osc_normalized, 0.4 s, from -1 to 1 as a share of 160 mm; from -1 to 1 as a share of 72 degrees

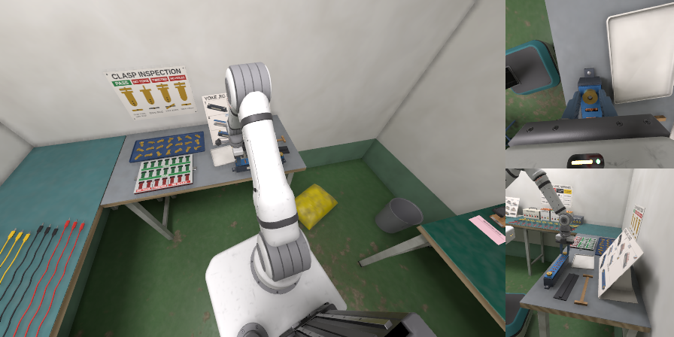R 591 -85 75, -1 0 -100, 98 -21 -1, 34. Camera -7 116 766, 57 -28 -77, -44 -90 0

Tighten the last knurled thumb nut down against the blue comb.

[0.001, 0.000, 0.002, 0.003, -0.001, 0.669, 0.38]
